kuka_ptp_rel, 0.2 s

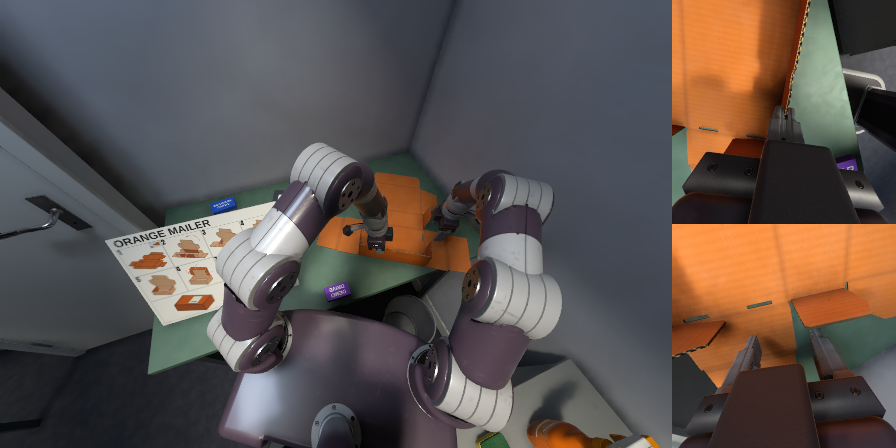R joints 9 41 26 71 2 36 -100, 549 -265 823, 11 0 -99, 99 0 11, 64. L joints -29 29 25 95 27 26 -84, 407 -58 849, 2 -24 -97, -100 0 -2, 3. Torso joints 652. Base. Head 12 54. Camera 11 14 1518, 57 12 -81, 20 -98 0

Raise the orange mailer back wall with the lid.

R: PTP_REL {A1 -0.53, A2 5.59, A3 -3.06, A4 -6.46, A5 0.40, A6 2.64, A7 0.30}
R: GRIP(89.5)
L: GRIP(0.4)
